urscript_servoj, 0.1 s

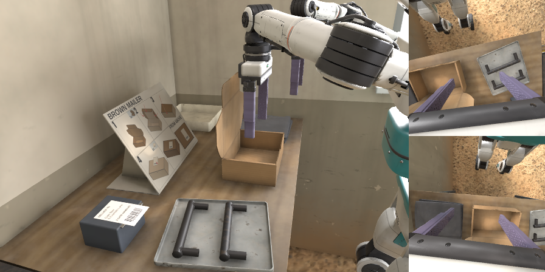R joints 119 37 -95 102 -65 97 -114, 417 -146 270, 0 0 -100, 0 100 0, 128. L joints 115 40 -98 92 -71 98 -128, 474 204 252, 0 0 -100, 0 100 0, 128. Torso joints 384. Base. Camera 301 932 537, 38 -84 -39, -92 -39 -5
servoj([2.0763, 0.6403, -1.6607, 1.7848, -1.1299, 1.6928, -1.9888]) # right
rq_move(0) # right
servoj([2.0106, 0.7011, -1.7020, 1.6117, -1.2306, 1.7108, -2.2266]) # left
rq_move(0) # left
set_torso([0.384])
set_base([0.000, 0.000, 0.0000])

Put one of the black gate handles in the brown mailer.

servoj([2.0779, 0.6441, -1.6594, 1.7895, -1.1287, 1.6933, -1.9867]) # right
servoj([2.0124, 0.6999, -1.7009, 1.6144, -1.2287, 1.7122, -2.2229]) # left
set_base([0.008, 0.000, 0.0394])
